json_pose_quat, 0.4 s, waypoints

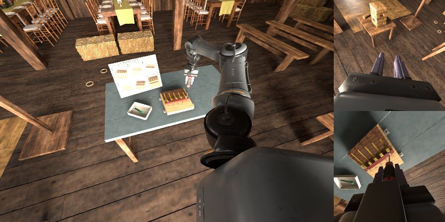R 119 -826 220, 0 0 -100, -100 0 0, 31. L 391 706 268, 75 -24 -61, -30 -95 0, 30. Head -81 53. Camera 172 -73 819, 10 -59 -80, -99 -16 0
{"right": {"position": [0.119, -0.826, 0.220], "rotation": [0.001, -0.708, 0.707, -0.001], "gripper": 0.031}, "left": {"position": [0.391, 0.706, 0.268], "rotation": [0.067, 0.888, -0.135, 0.434], "gripper": 0.030}, "head": [-1.411, 0.925]}

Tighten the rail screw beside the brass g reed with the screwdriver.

{"right": {"position": [0.122, -0.824, 0.221], "rotation": [0.002, -0.941, 0.338, 0.000], "gripper": 0.000}, "left": {"position": [0.391, 0.705, 0.267], "rotation": [0.067, 0.888, -0.136, 0.434]}}
